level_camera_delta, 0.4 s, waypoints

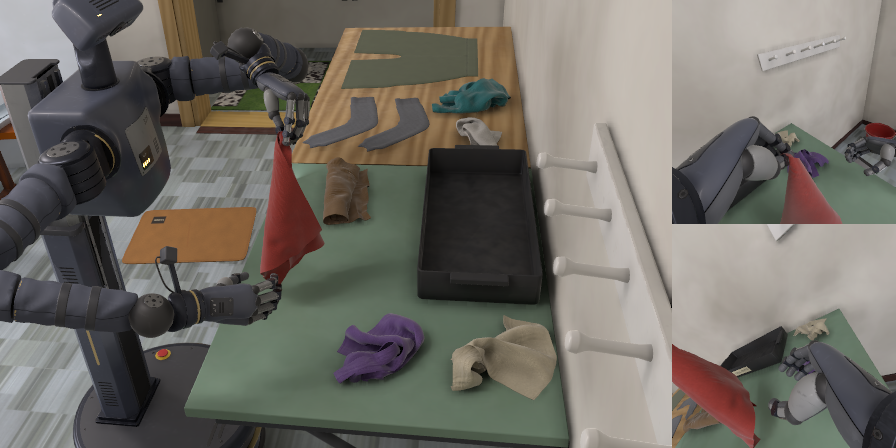R -194 818 1061, 30 31 90, 95 0 -32, 43, tips 15 18 124, 21 76 126, 4 76 125, -12 76 122, -28 78 109. L -138 631 1262, -3 86 -51, -85 25 47, 0, tips 15 -50 122, 22 -56 127, 3 -47 125, -13 -47 122, -27 -49 109. Base. Camera 1019, -3 55 83, 100 6 0

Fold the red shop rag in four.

R500500500500500500499t500500500i500500500m500500500r500500500l500500500 L500486500499500500500t505469480i497527487m502509494r500500500l500500500 B500500500
